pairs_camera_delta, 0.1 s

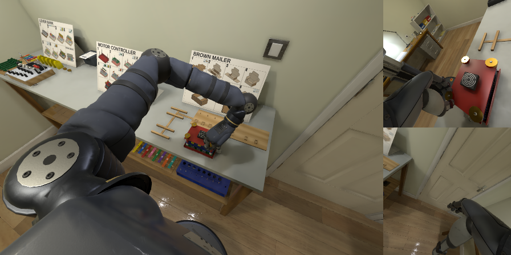R 545 272 147, 0 64 77, 62 -60 50, 96, tips 15 -12 123, 21 106 124, 4 106 125, -13 107 122, -28 104 102. L 91 73 622, 3 63 78, 87 -40 29, 16, tips 16 -32 124, 24 -63 126, 6 -63 126, -10 -43 56, -22 -42 51. Base. Head 38 50. Camera 618, 0 -64 -77

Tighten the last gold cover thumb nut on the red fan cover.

R: position x=+0 y=+1 z=+0 | L: position x=+0 y=+0 z=-1 rotation rx=+0.5 ry=+16.5 rz=+20.1 grip=-15 thumb thumb_x=+0 thumb_y=-22 thumb_z=-8 index index_x=-3 index_y=+13 index_z=-4 middle middle_x=+0 middle_y=+12 middle_z=-5 ring ring_x=+0 ring_y=-1 ring_z=-1 little little_x=+0 little_y=+0 little_z=+0 | base forward=+0 left=+0 turn_left=+0.0 | head pan=-0.2 tilt=+0.0
